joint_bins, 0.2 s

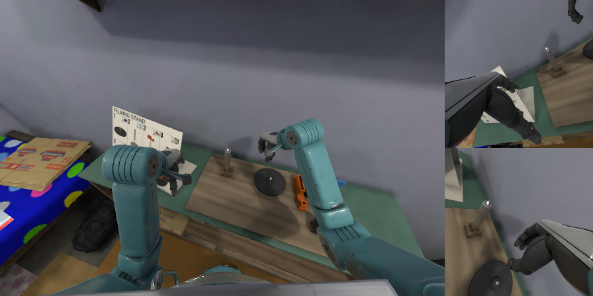R joints 28 13 -14 113 15 -95 10, 503 -185 194, 0 0 -100, 98 19 0, 31, tips 16 26 123, 21 70 125, 4 74 125. L joints 17 -8 -19 138 -16 -115 7, 392 131 236, 0 0 -100, -100 1 0, 96, tips 15 12 123, 21 -106 124, 4 -106 125. Torso joints 384. Base. Camera 124 -3 640, 69 -2 -73, -3 -100 0

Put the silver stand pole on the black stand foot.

138 127 122 115 149 135 105 112 128 128 128 128 128 128 128 128 128 128 128 128 128 128 128 128 255 128 128 128 128 128 128 128 128 128 128 128 128 128
